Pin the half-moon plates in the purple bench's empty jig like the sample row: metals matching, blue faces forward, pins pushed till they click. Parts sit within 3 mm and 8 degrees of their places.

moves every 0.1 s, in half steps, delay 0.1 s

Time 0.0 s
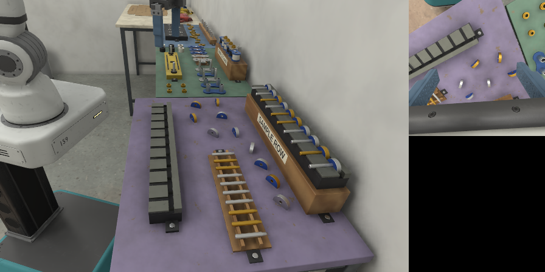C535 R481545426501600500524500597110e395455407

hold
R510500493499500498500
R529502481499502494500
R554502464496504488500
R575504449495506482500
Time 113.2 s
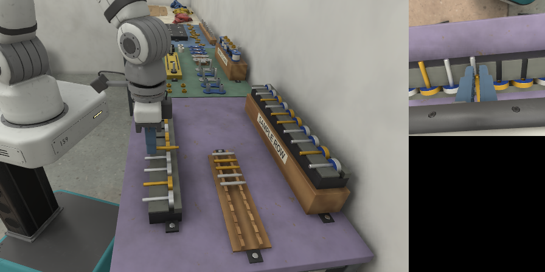C535 R477587362501600500484500599007e420461390

R475504522
hold
hold
hold
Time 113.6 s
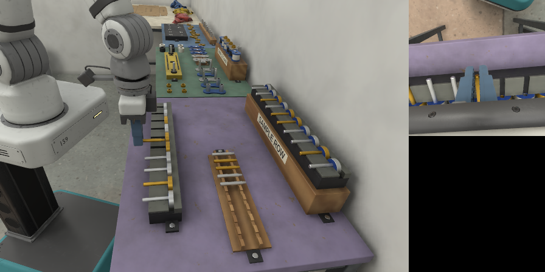C535 R470588367500600500484500599007e415459393

hold
R499514498499498507500
R499528498498498514500
R502528499
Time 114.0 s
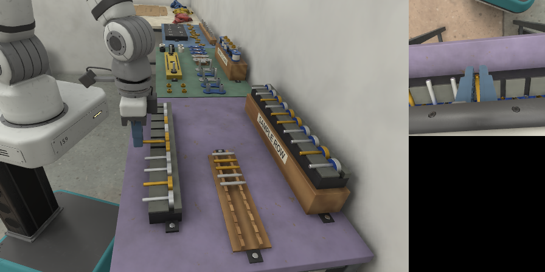C535 R470590367497600500484500599007e416459393

R502516499498500505500
R503504501
R510502502
R517502503
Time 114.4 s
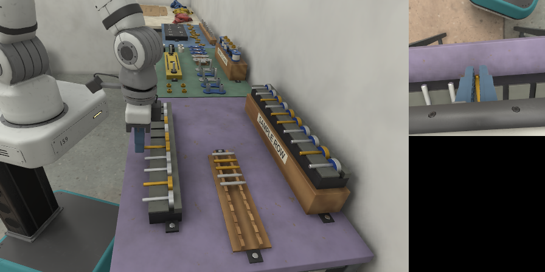C535 R471593367493600499484500599007e422461391

R517502503
R519500502
R521500503
hold
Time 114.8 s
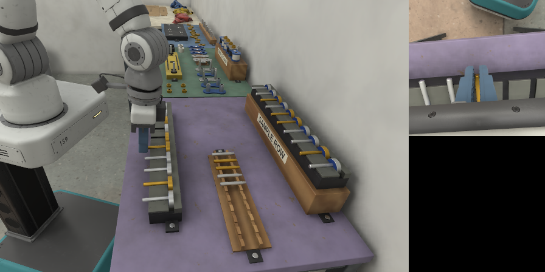C535 R473593368492600499484500599007e424462391

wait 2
R506500499
R502500499500500496510
R502500499501500497507
hold
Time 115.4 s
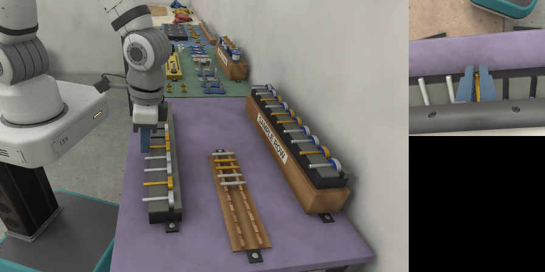C535 R474593368492600499484500599007e424462391

hold
R498498501
R500482500
R507464496
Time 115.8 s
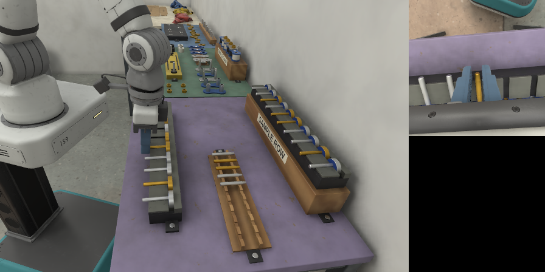C535 R474593368493600499484500599014e424462391

R535460489501500497500
R564468481500500496500
R588484476500500496500
R597494474500500496500
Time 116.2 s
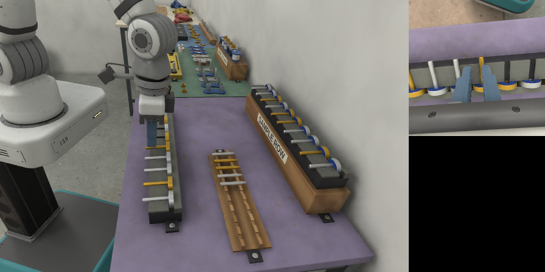C535 R480586366495600499484500599014e423462391

R598500473502500495500
R600502472502500495500
R597506474499500494500
R588512476499500494500
